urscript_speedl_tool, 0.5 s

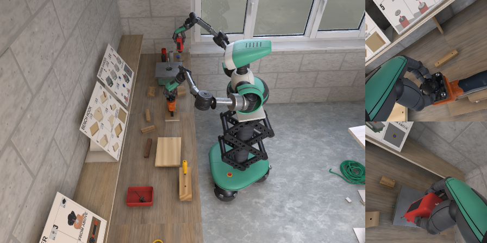R -51 1042 1983, 0 100 1, -96 -1 28, 35, tips 19 21 124, 21 72 126, 5 71 125, -12 67 121, -28 68 109. L -117 1254 1609, -1 100 2, 98 1 18, 29, tips 15 -25 124, 24 -69 125, 6 -68 125, -10 -43 56, -22 -42 51. Base. Camera 2256, -2 69 73, 100 3 0

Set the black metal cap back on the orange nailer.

speedl(in_tool([0.000, 0.000, 0.000, 0.00, 0.00, 0.00]), a=5) # right
rq_move(200) # right
set_thumb([0.000, 0.000, 0.000]) # right
set_index([0.000, 0.000, 0.000]) # right
set_middle([0.000, 0.000, 0.000]) # right
set_ring([0.000, 0.000, 0.000]) # right
set_little([0.000, 0.000, 0.000]) # right
speedl(in_tool([0.001, 0.001, 0.027, 0.00, 0.00, 0.00]), a=5) # left
rq_move(219) # left
set_thumb([0.000, 0.000, 0.000]) # left
set_index([0.000, 0.000, 0.000]) # left
set_middle([0.000, 0.000, 0.000]) # left
set_ring([0.000, 0.000, 0.000]) # left
set_little([0.000, 0.000, 0.000]) # left
set_base([0.000, 0.000, 0.000])
